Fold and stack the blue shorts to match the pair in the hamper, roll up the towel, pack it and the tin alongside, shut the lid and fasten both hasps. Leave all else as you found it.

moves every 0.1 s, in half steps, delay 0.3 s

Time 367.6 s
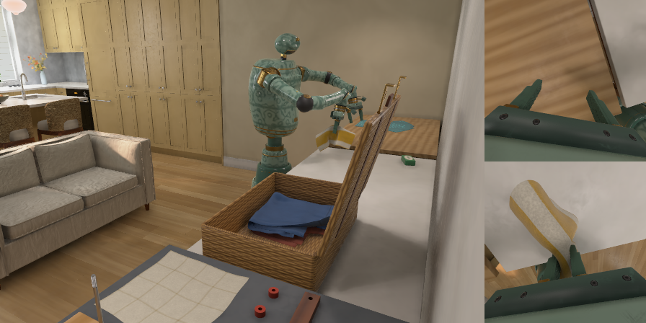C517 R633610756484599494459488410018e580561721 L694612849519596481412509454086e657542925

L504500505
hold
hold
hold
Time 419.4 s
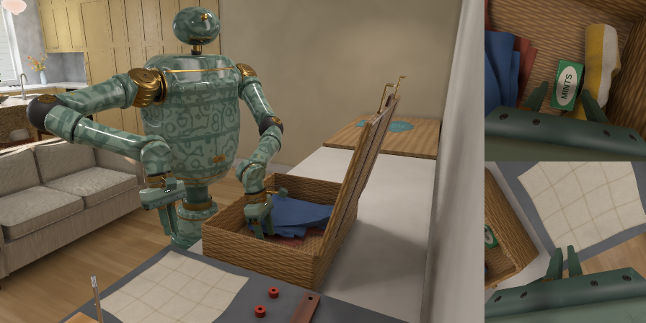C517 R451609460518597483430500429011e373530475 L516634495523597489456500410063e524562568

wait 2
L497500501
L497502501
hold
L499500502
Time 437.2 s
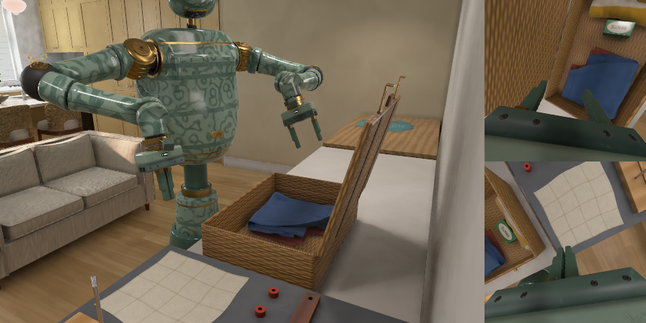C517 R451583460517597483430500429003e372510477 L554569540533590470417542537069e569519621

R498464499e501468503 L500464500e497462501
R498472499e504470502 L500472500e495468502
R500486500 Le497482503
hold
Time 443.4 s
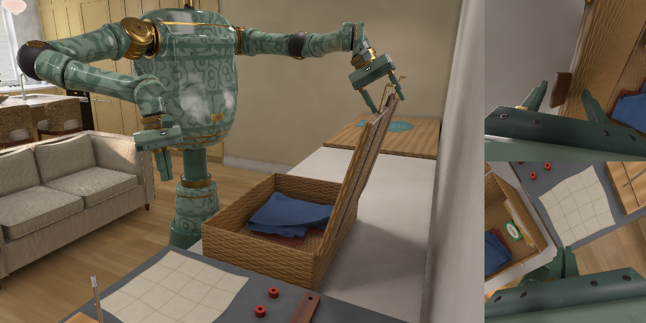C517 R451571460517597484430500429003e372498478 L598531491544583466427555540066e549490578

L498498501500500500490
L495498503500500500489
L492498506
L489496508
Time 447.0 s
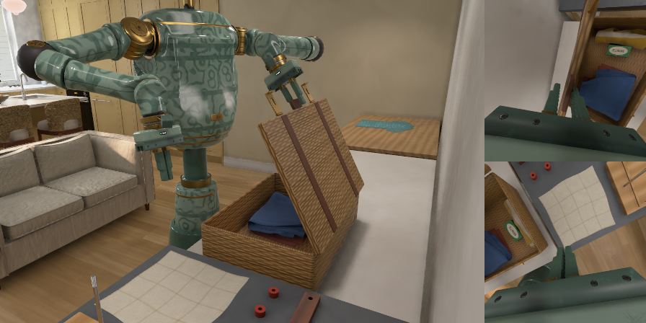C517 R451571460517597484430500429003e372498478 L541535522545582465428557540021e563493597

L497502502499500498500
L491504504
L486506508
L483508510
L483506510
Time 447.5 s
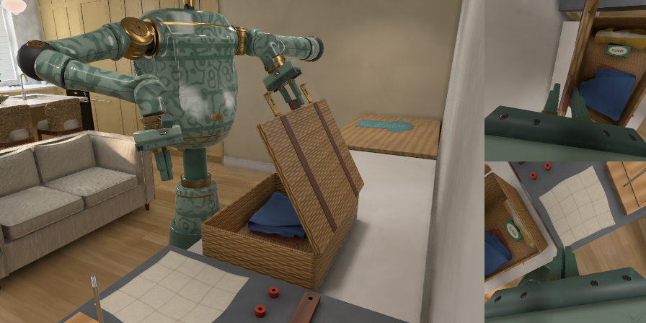C517 R451571460517597484430500429003e372498478 L540536523546582465428557540020e563493597

L486504508
L493502505
hold
hold
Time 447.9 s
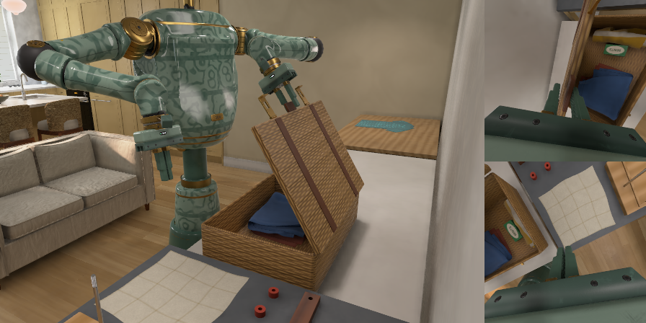C517 R451571460517597484430500429003e372498478 L537537524546582465428557539021e562493596

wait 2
L502498499 B499499501
L505498497 B497499501
L507500495 B496498502
L508500497499500498500 B496498502
L509498496 B495497503
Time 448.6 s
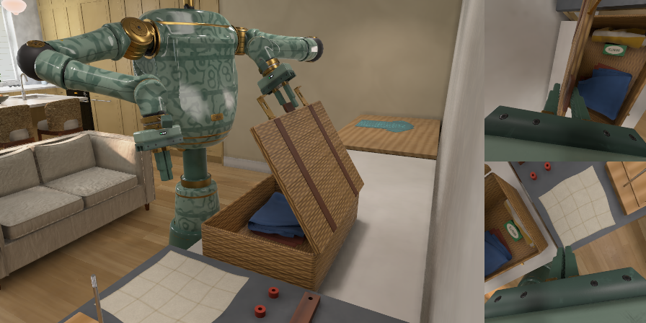C517 R451571460517597484430500429003e372498477 L537537525546582465428557539021e562493596

L511498492 B494496503
L513498491500502500500 B493496503
L513500491 B491496504
L515500490500502500500 B490495504
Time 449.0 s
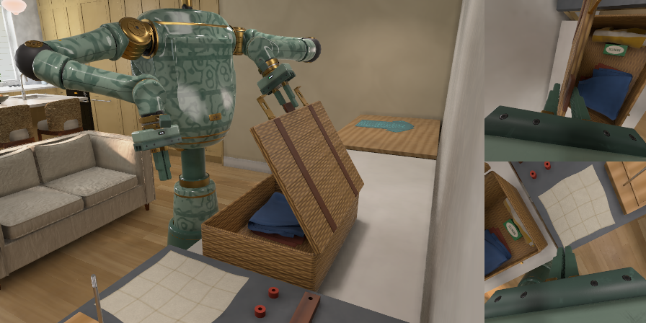C517 R449571461517597484430500428003e371498478 L537537525546581465428558539021e560493598

L516498489 B490495505
L518498488499502498500 B490494505
L520498487 B489494505
L522498486500502500500 B488494506
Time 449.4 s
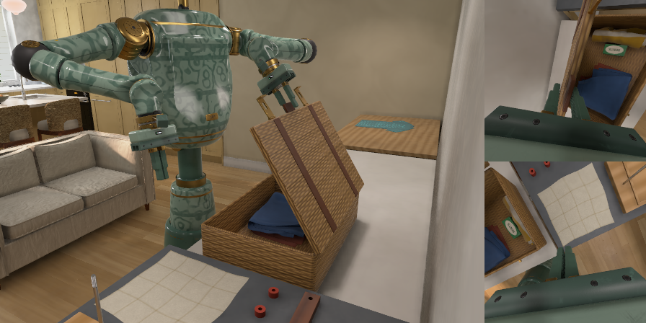C517 R447571462517597484431500427003e368498478 L536538525546582465428557539021e556494601

L522498486500504500500 B487493506
L522500486 B487492506
L523500485499502498500 B486493507
L524498482499502498500 B486493507
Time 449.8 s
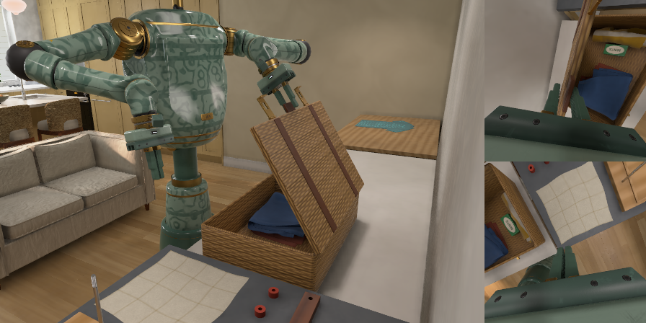C517 R444571463517597484432500426003e365498478 L537537524546581465428558539021e551495604

L525498484500502500500 B486492507
L527498483500504500500 B485491507
L526498481 B484492508
L524498483497502499500 B485492507
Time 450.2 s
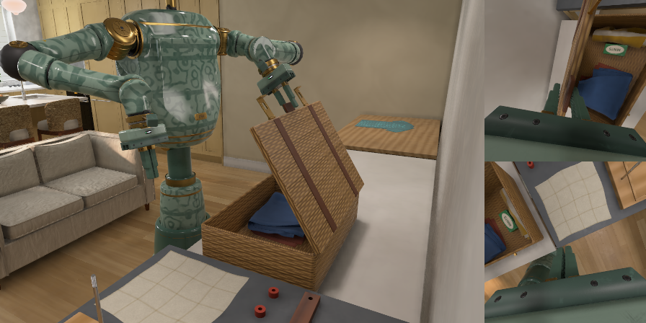C517 R440571465518597485434500425003e361498478 L536538525547581465429558539021e545496608

L526498482497504499500 B485492507
L526500482 B484491508
L526500482500502500500 B484491508
L525498483500502500500 B484491507
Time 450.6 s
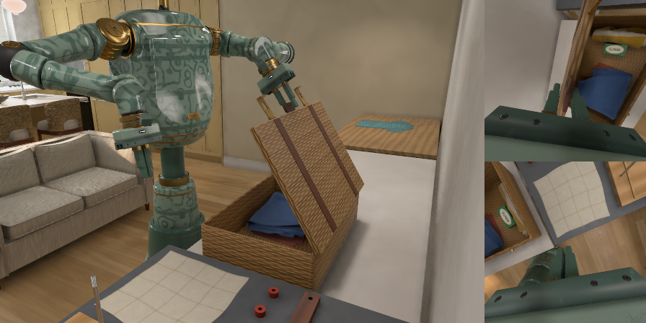C517 R436571466518597485435500424003e356498478 L536537524547581465428558539021e537497611

L524498482500504500500 B485492507
L526498481499504498500 B485492507
L527498483 B485492507
L525500484500502500500 B485492507
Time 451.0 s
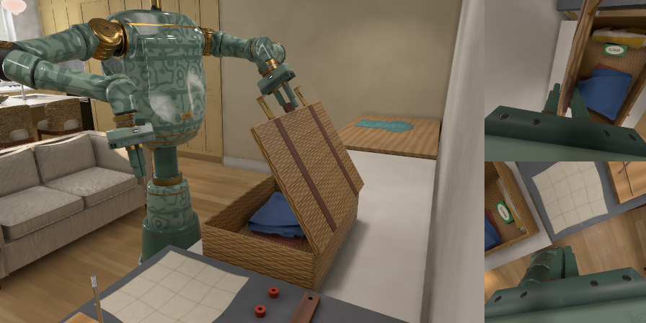C517 R431571468518597485437500422003e351498477 L536538524546582465428557539021e528497614

L523500483500504500500 B486492507
L521498484 B487493507
L524498485 B487493507
L522498486499502498500 B487493506
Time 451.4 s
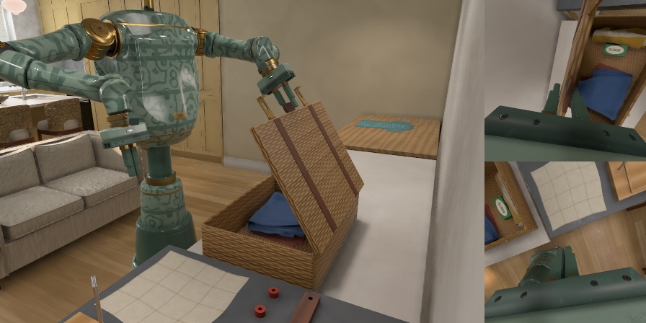C517 R427571469519597486439500421003e347498477 L536538524546582465428558539021e520497615

L520498487 B488494506
L518498486497502499500 B489494505
L519498488498502501500 B489494505
L517500489500502500500 B490495505
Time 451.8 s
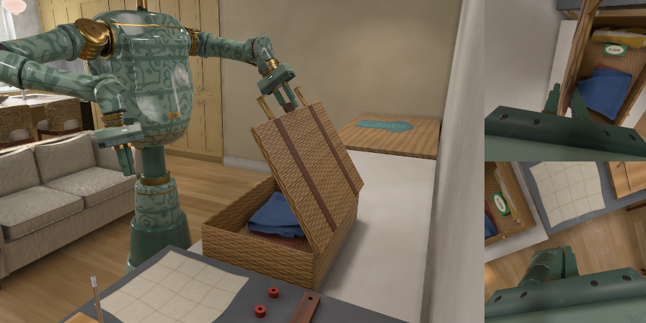C517 R423571470519597486440500420003e343498477 L536538524546582465428558539021e512497616

L515498490500502500500 B491495504
L514498493 B492496504
L512498492499502498500 B493496503
L510500493 B494497503
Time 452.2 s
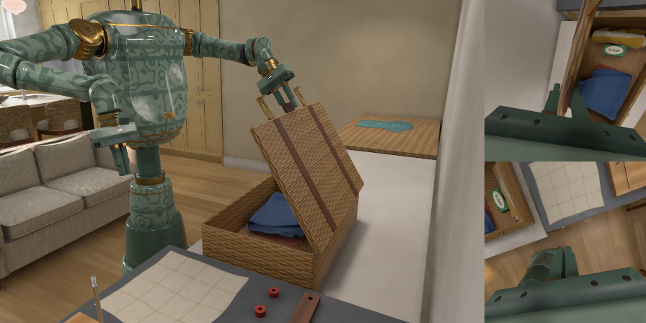C517 R420571471519597486442500419003e340498476 L536537524546581465428558539021e506497616

L508500494 B495497503
L509500496 B495498502
L507498497 B496498501
L504498498
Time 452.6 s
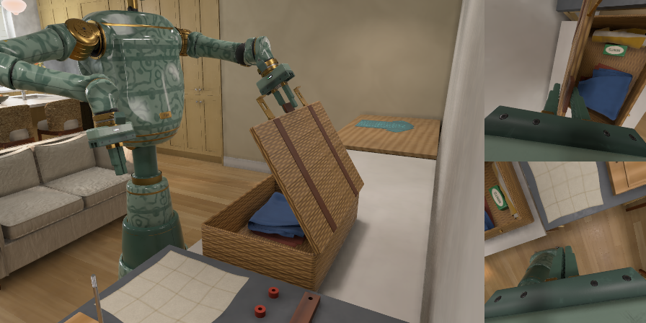C517 R418571472519597487442500418003e337498476 L536537524547581465429558539021e502497616

B499499501
hold
hold
hold
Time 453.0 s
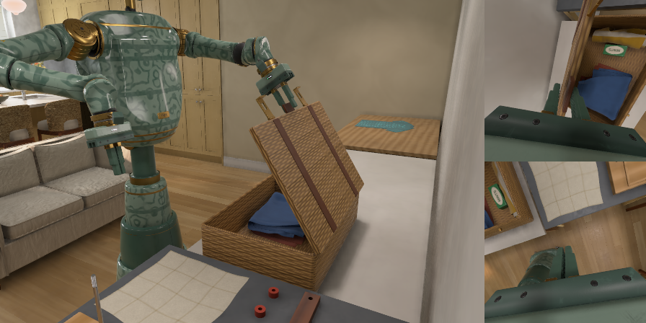C517 R417571472519597487443500418003e336498476 L535537524547581465429558539021e500497615

R504502509499500498500 L495504507
R510506515498500496500 L489510514
R512510521496500497500 L482516518496502497500
R511512523496502495500 L477520518495502494500
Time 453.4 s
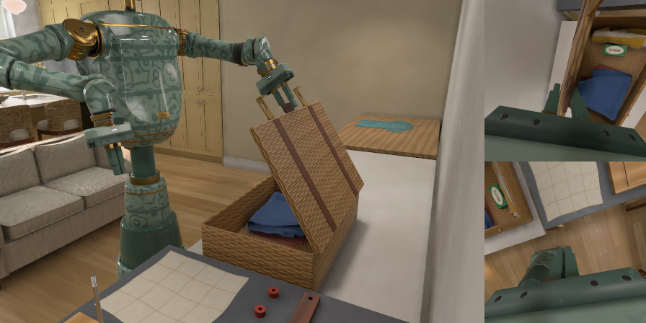C517 R417571472519597487443500418003e336498476 L536537524547581465429558539021e499497615

R515512526496502495500 L469524519496500491500
R516514528497500495500 L464530522495498489500
R518514529495500494500 L459534522495500489500
R519516531495502494500 L458538523495500489500
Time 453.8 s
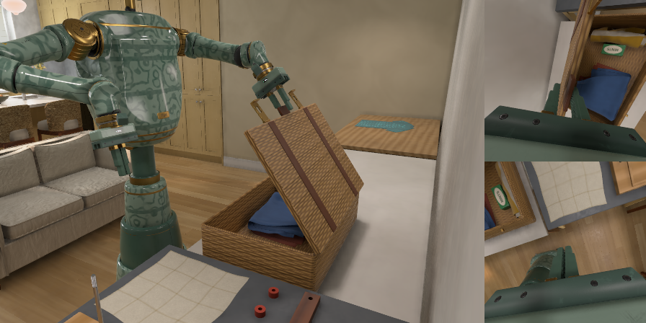C517 R419573476522596485442500418003e337501476 L532540527548579463430560538021e501500620

R520516533495502494500 L459540522492500488500
R520518533495502494500 L462540523492500488500
R523518533495500494500 L462544523494500487500
R524518535495500494500 L464544522495500489500
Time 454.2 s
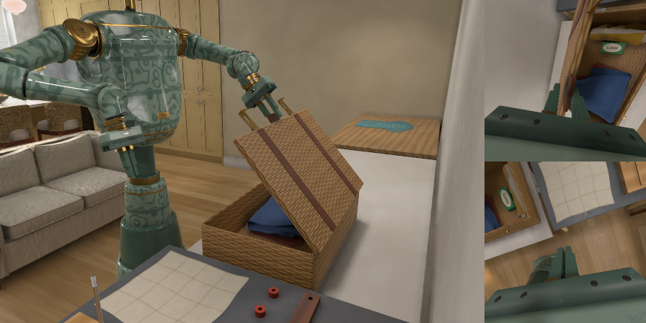C517 R423576482526595481442500419003e340506476 L524548532554574461435567536021e501506626

R524518535494502492500 L465546519495500489500
R524520535496502491500 L465548519494500487500
R524522535497500493500 L467548518492500488500e485536510
R524522535496498497500 L470548517492500488500e485532510
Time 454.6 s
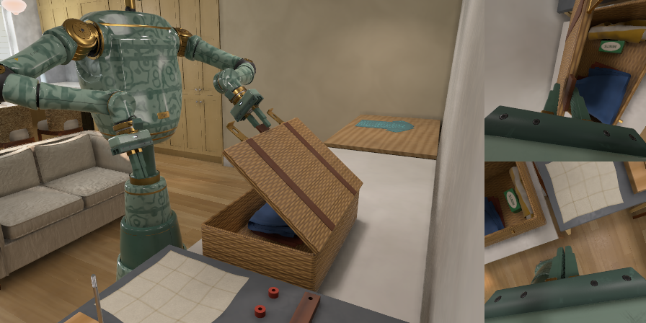C517 R427580489530593478441500419003e344513478 L516557536561567457441574532021e500514630

R524520535497496499500 L472550516494500487500
R524522537500494500500 L472552516494500487500
R524522535502494499500 L474552515495500489500
R524522535500494500500 L476552514495500489500
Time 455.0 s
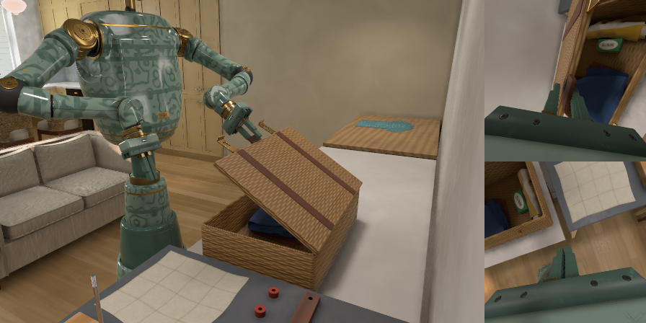C517 R432585496534591475441500419003e349521480 L509567540566559454448581528021e497521633

R523520533500494500500 L477550513493500490500
R523520533500494500500 L479550512493500490500
R524520531500494500500 L481550511495500489500e478526495
R522518527499494498500 L485548510495500489500
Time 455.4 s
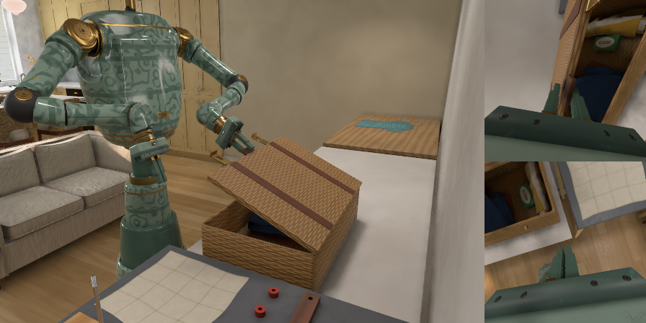C517 R437589504535591476444500417003e355528484 L504578543571551452455586525021e491530634

R519516526499494498500 L488544508495500489500
R519516526 L488544508496500491500
R518516523500496500500 L490540507495500494500
R517514521500496500500 L491536504495500494500
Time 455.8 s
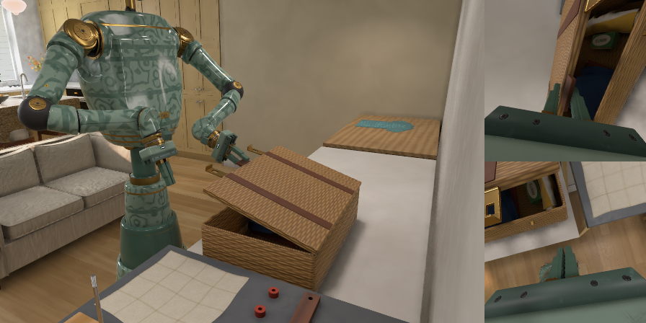C517 R442594510536591478448500415003e360533487 L500589545575543450462590521021e486536633

R516514519500496500500 L493530503497500493500
R512510516 L495522503
R507506510500498500500 L497512504499500498500
hold
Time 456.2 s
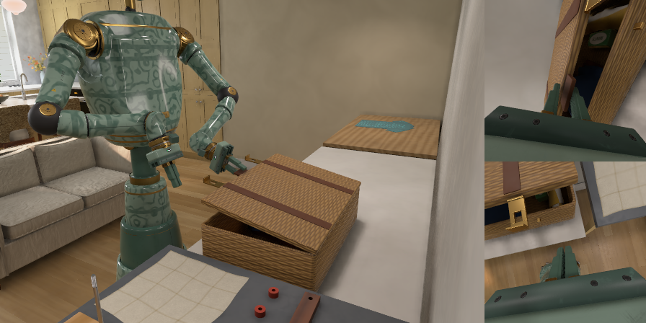C517 R446597515537591479451500413003e364537490 L498598546577537448467593517021e481541632

hold
hold
L496506502499500498500
L495514503498502496500
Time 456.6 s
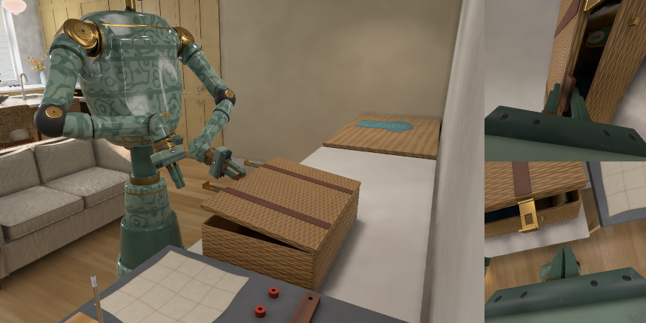C517 R448599518537591479452499412003e366538492 L497601546578535448470594517021e478543631

L495522503498502496500
L495524503497500495500e482508486
L496522502497500495500
L496520502497500495500
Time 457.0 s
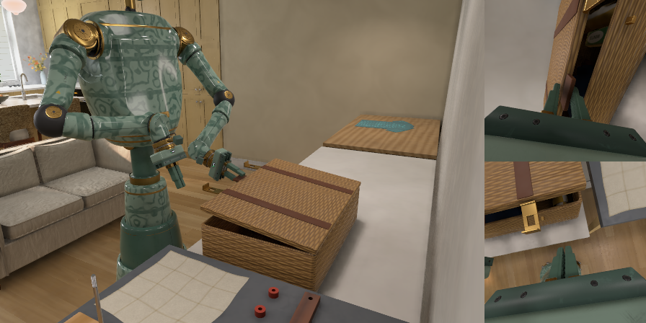C517 R448599518537591479452500412003e366538492 L497603547578533447471594516021e477544631

L496518502
L496516502498500496500
L498514501
L499512503499500498500
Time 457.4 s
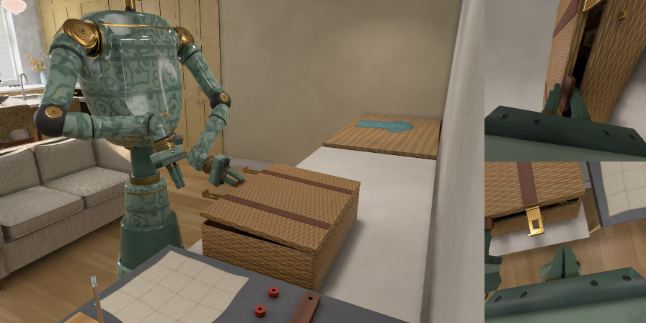C517 R448599517537591479452500412003e366538492 L496608547579529446475596514021e473545628

L499508503499500498500
L498508501499500498500
L498508501499500498500
L500506500
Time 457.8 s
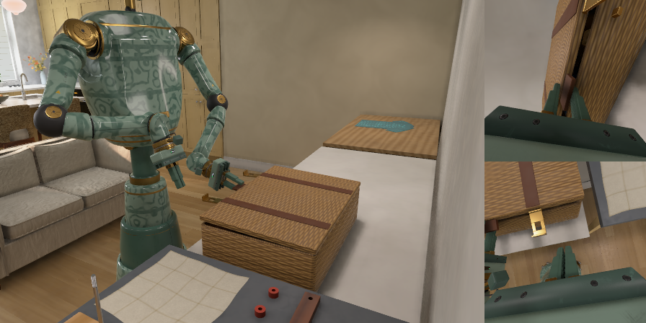C517 R448599517537591479452500412003e366538492 L496611547580527446476596513021e470547627

L500506500499500498500
L500504500
L500504500
L498504501499500498500
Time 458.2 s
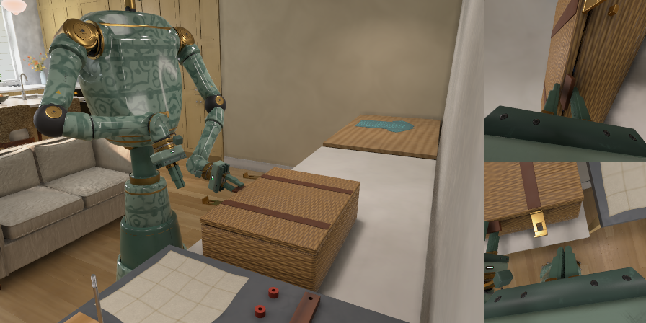C517 R448599518537591479452500412003e366538492 L496613547580526446477597513021e468548626

L498504501
L499504503
L501504502
hold
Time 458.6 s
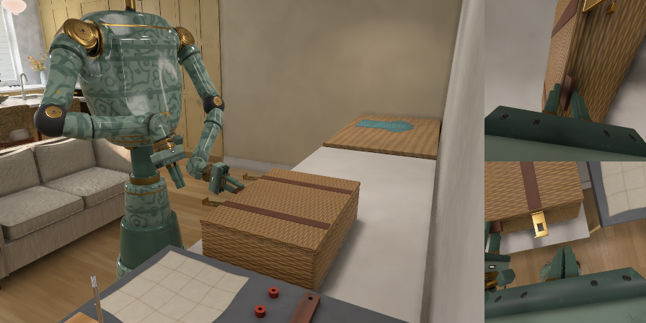C517 R448599518537591479452500412003e366538492 L496614547580524446479597512020e466549625

hold
hold
R503500501 L493498503500500500504
R505500502503500501500 L486498509500498500507
R507500505 L484498512
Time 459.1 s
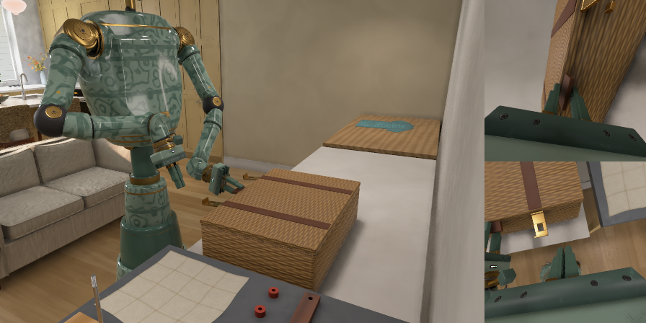C517 R448599518537591479452500412003e366538492 L496615547580524446479597512020e466549625

R509500505501500502500 L482496513
R509502505501500502500 L477492516502500504500
R512502506502500504500 L470488521504500509500
R512502506 L473486526506500513500e528492531
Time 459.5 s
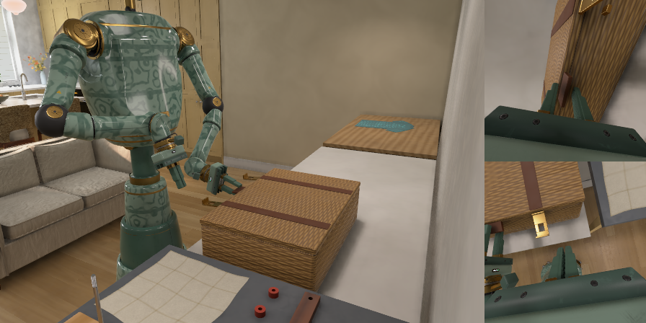C517 R449599518537591480452500412003e367538492 L493615549581525446478597512027e465550626

R512502506501500502500 L479482526506500513496
R512502506502500504500 L492482524509500514500
R512502507 L500484522510500517500
R512504507501500502500 L505484524511498519500
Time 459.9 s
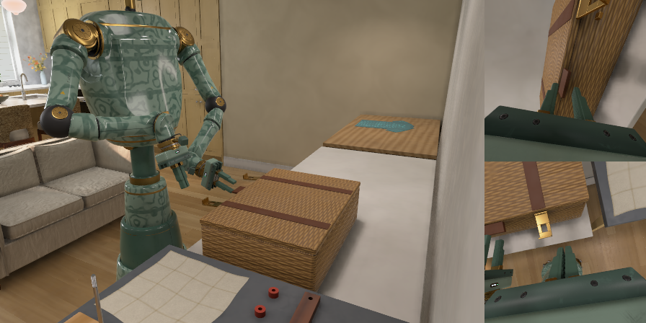C517 R451599519535592481452500412003e370539493 L488613553579531447473595515027e469549632

R512504507502500504500 L506482526511498519496
R512504507504500503500 L507482528511498519500
R513504505504500503500 L505484529511498519500
R514504506 L508484530511498519500
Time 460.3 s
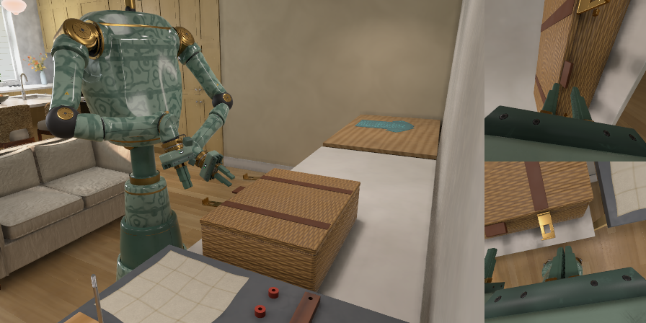C517 R454600520533593482452500412003e373540494 L487609558575544450461590521023e476546639

R512504507502500504495 L508486530511498519495
R511506508502500504500 L508490531511498519500e529474524
R512506507502500504500 L508492531511498519500e530472521
R512506507502500504500 L508498530513500518500
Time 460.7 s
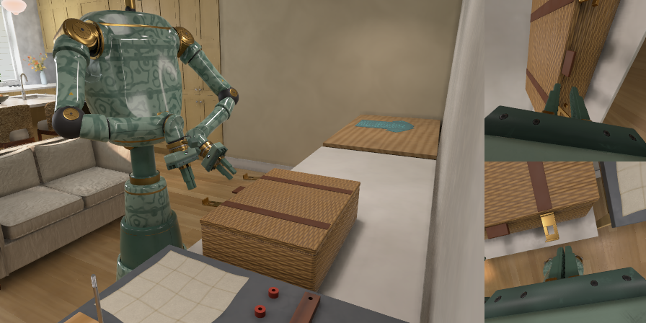C517 R457601522531594484452501412003e377541495 L488606564568558455449581528019e482542646

R512506506502500504500 L507500528513498518496
R512506506502500504500 L508502530514498520500
R510508506502500504500 L509504527515498522500
R510508506 L511504528515498522500
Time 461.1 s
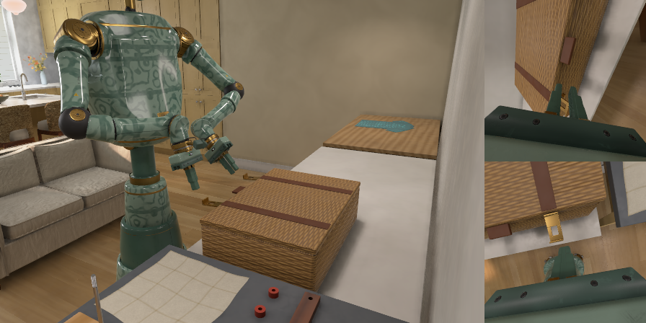C517 R459603523528595485452500412000e380541497 L490604571559570461438571534014e488536651

R510508506501500502500 L512502525512498521497
R509506505502500504500 L513504527514500520500
R508506503 L515504526515500522500
R508506503503500501500 L517506525515498522500
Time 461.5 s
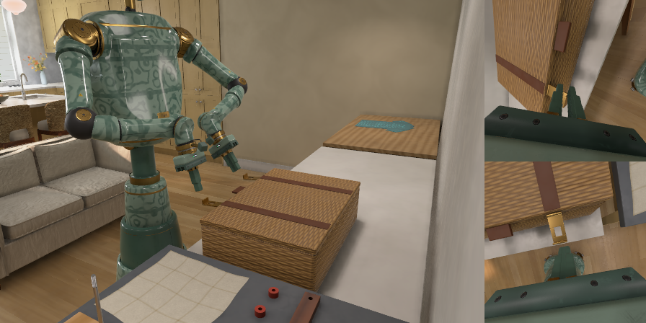C517 R462605525526596486452500412000e383542499 L492605577548582470428557540010e492531654

R506506504501500502500 L517506525514498520495
R504504505501500502500 L517504525514498520500e516472501
R504504505501500502500 L516504523514498520500
L510502515509500514500
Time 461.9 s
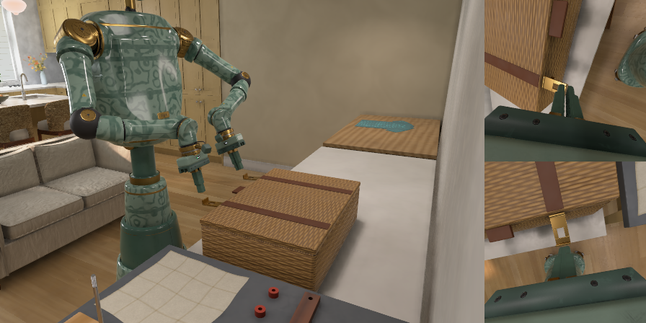C517 R464606525524596487452500412000e386542500 L495606582535591479420541544005e496526657

hold
hold
hold
R500502500 L500502500
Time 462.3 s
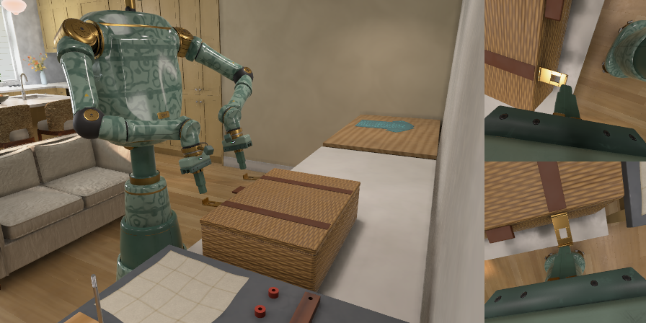C517 R465607526523597488452500412000e387542501 L498607587523596487415526546000e498521657

R502506499 L502506499
R502510499 L504508498
R499512498 L504510498
R499512498 L504510498
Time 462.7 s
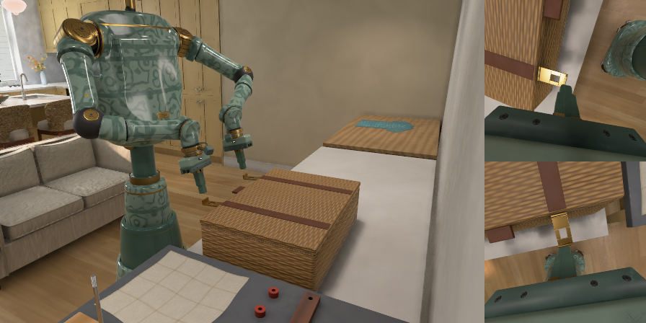C517 R465607526523597488452500412000e387542501 L498607587523597487415526546000e498521657

R502510499 L502510499
R504510498 L502510499
R502510499 L501510497499500498500
R502510499499500498500 L501510497
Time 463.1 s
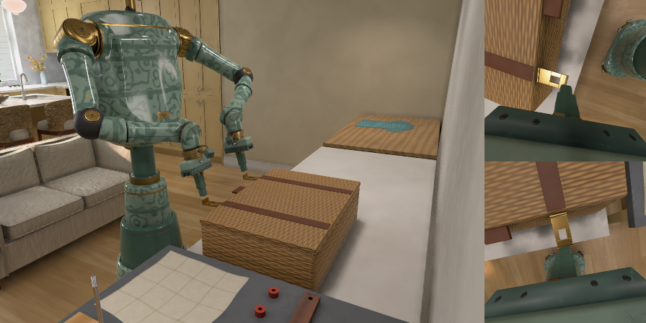C517 R465610526523597488452500412000e388543502 L498610586523597487415526546000e498522656

R500510500498500496500 L500512500498500496500
R500510500497500493500 L501512502497500495500
R500510500494500492500 L499510503496500491500
R498510501494500492500 L500508500495500489500
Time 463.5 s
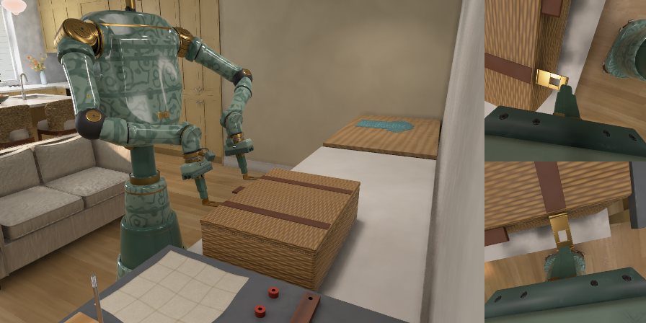C517 R466612525523597488452500412000e388543503 L499612586523596487415527546000e497524655

R498510501496500491500 L500510500496500491500
R500510500496500491500 L500510500494500492500
R500510500495500489500 L500510500493500490500
R500510500493500490500 L500508500495500489500
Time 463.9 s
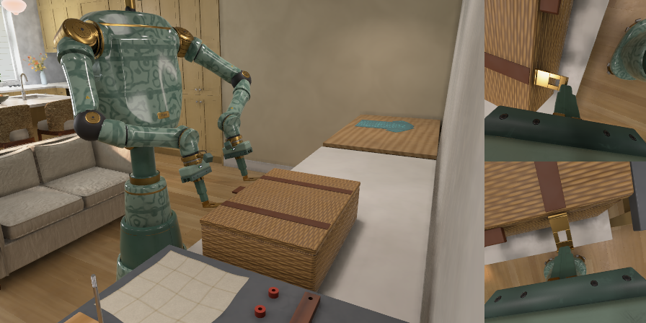C517 R466614525528595484452500412000e386544504 L499614586529594485417533546000e496526656

R500510500493500490500 L500510500495500489500
R502510499495500489500 L500510500495500489500
R501510497495500489500 L500510500496500491500
R501510497496500491500 L502508499496500491500
